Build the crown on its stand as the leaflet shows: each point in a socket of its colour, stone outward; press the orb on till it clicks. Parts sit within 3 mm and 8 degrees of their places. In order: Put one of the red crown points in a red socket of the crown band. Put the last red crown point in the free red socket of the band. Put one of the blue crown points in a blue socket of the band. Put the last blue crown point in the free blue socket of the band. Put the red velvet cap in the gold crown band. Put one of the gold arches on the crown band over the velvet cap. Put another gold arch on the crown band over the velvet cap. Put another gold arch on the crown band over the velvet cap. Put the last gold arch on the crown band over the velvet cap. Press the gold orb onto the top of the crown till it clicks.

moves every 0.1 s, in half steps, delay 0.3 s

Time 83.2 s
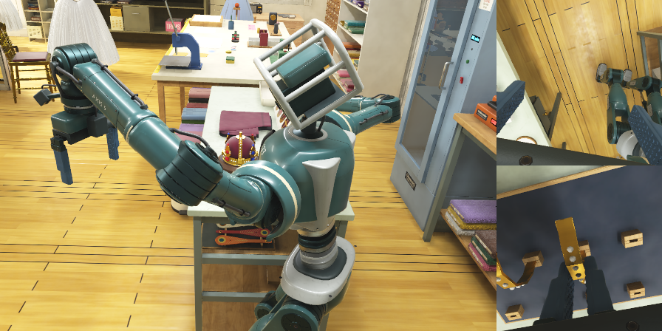C529 R576691643491600500502500400013e628622587 L425604430499600500548500587110e480580389

R474402499501500497500e489502516
R452406498
R420430499501500497500
R392454499
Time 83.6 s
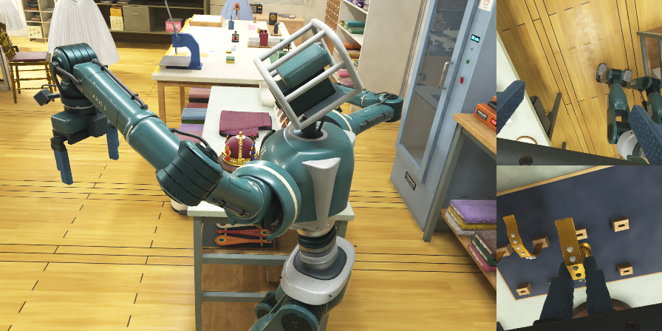C529 R574674643491600500502500400013e628621588 L425604430499600500548500587110e480580389

R379468500500500496500
R379472500
R378472498501500497500
R378470498
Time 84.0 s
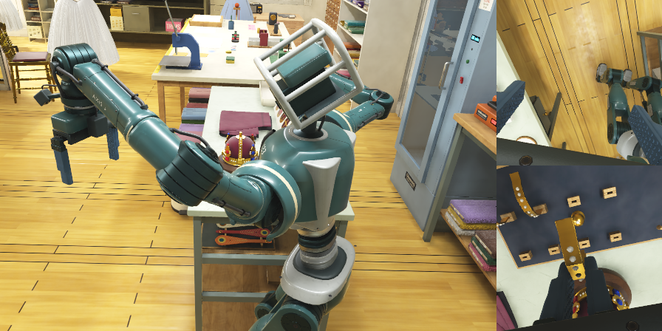C529 R555660643494600500502500400013e615622601 L425604430499600500548501587110e480580389

R378470498501498497500
R378470498e372514544
R378470498501500497500e376492527 Le500498500
R380470497501500497500e379472516 Le501500502
